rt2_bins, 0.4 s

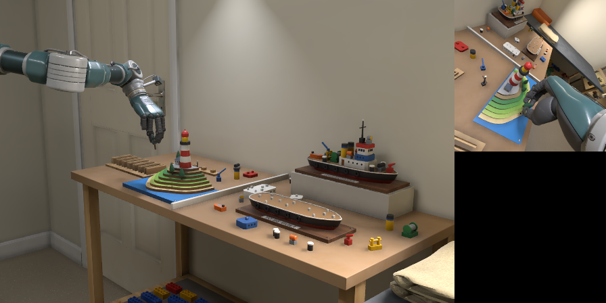R 434 -530 951, 2 -1 -100, -23 -97 0, 7, tips 16 34 124, 24 55 125, 6 56 126, -11 42 56, -22 42 51. Base. Camera -860 -1632 1279, 82 53 -21, 54 -84 0

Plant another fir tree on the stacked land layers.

0 101 97 83 128 129 83 255 127 125 129 128 129 128 128 129 128 128 128 128 128 128 128 128 128 128
